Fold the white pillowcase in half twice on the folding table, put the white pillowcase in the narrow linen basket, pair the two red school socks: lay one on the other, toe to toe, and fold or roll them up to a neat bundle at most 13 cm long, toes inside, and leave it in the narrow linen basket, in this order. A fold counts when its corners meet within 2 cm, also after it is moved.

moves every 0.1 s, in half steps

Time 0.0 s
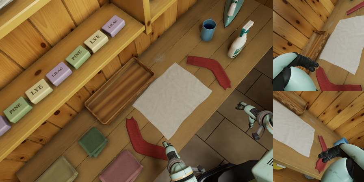C566 R590742319500600500462500592080t513490603i518589604m503590605e668702328 L507736278500600500539500408081t513510603i518411604m503410605e483733204

R503498497 L503496497
R505490496e503490495 L505488496
R503472495501500502500e507468484 L505472493501500502500e504472492
R505454493e511450478 L506456492e507452484
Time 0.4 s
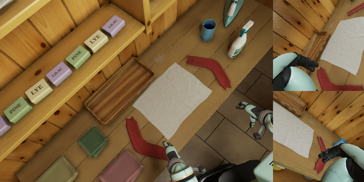C566 R590738319499600500462499592080t513490603i518589604m503590605e669699326 L507732278500600500539500408081t513510603i518411604m503410605e483731203

R506450495e511444478 L505450493e510440481
R504460499e509450482 L503458497e512440480
R501476504e504464489 L500474503e509454485
R499492508e500486497 L498492507
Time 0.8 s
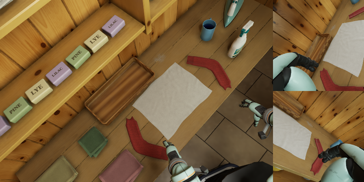C566 R591730318499600500462499592080t513490603i518589604m503590605e671687322 L507724277500600500539500408081t513510603i518411604m503410605e486718199

R498500507499500498500
hold
L504494499500500500500
hold
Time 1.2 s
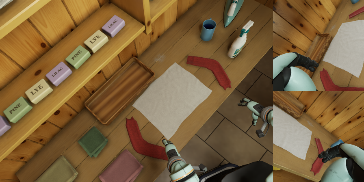C566 R590731319500600500462500592080t513490603i518589604m503590605e670687322 L507725278500600500539500408081t513510603i518411604m503410605e486718199

hold
B505500505
L502496499 B516499514
B528498524
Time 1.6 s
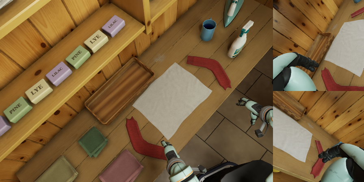C566 R587730321500600500459500591080t513490603i518589604m503590605e667687326 L504724277500600501541501409081t513510603i518411604m503410605e485717199

B538498534
B547499541
B554499547
B557499551
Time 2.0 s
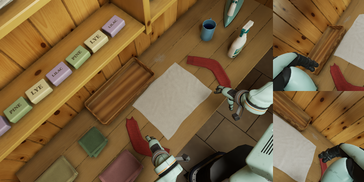C566 R564731338500600500447500585080t513490603i518589604m503590605e647687350 L489725284500600500553500415081t513510603i518411604m503410605e481718202

R502496496 B559499552
B558499551
B554499548
B548499543
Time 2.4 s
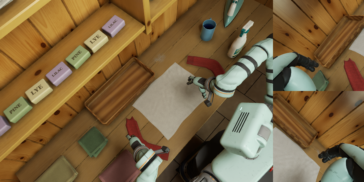C566 R537731352500600500435501576080t513490603i518589604m503590605e616687376 L470725287500600500565500424081t513510603i518411604m503410605e476718204

B541499536
B531499527
B519499517
hold
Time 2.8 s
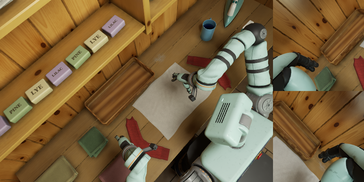C566 R523731356501600500429501571080t513490603i518589604m503590605e598687388 L461725287500600500571500429081t513510603i518411604m503410605e473718205

hold
hold
hold
hold
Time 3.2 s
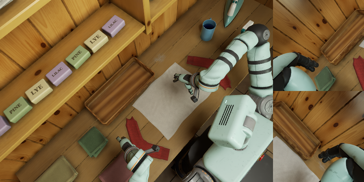C566 R525730355500600500429500571080t513490603i518589604m503590605e597687388 L463725285500600500571500429081t513510603i518411604m503410605e473718205

hold
hold
hold
hold
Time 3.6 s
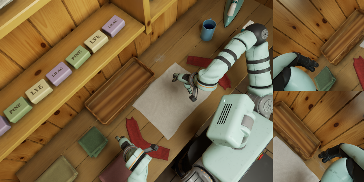C566 R524731356500600500429500571080t513490603i518589604m503590605e597687388 L462725286500600500571500429081t513510603i518411604m503410605e473718205

hold
hold
L498500501502500499500
L488502502506504492500
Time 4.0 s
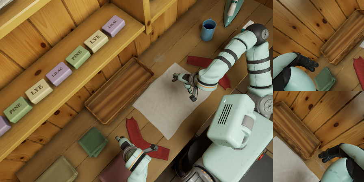C566 R524731356500600500429500571080t513490603i518589604m503590605e597687388 L462725286501600501570500429081t513510603i518411604m503410605e473718205

L477508503513508484500
L465520508518512478500e474562503
L454532519524518473500e465584513
L448544540532524469500e459598528
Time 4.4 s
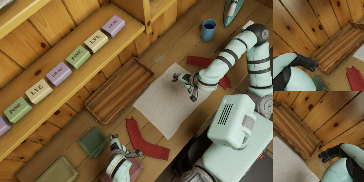C566 R524731356500600500429500571080t513490603i518589604m503590605e597687388 L453731290521596516561499421081t513510603i518411604m503410605e467731206

L449558565535530467500e456608551
L461572594536536468500
L482582630536542471500
L510586665534548478500e464600640
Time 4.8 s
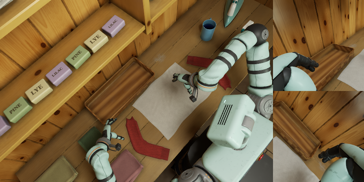C566 R524731355500600500430500571080t513490603i518589604m503590605e597687388 L447748315551581528536510407081t513510603i518411604m503410605e458755223

L544584696528554493500e476574664
L581578713519558510500e491544688
L614566709513560528500e509508694
L633552686508560545500e525476683
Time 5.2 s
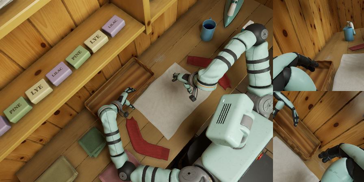C566 R524731356500600500430500571080t513490603i518589604m503590605e597687388 L466766360552585512489521403081t513510603i518411604m503410605e456765263

L634540651505556553500e539456662
L624532621503552557500e550448640
L603524592503546554500e552446615
L581518568504538549500e549452589
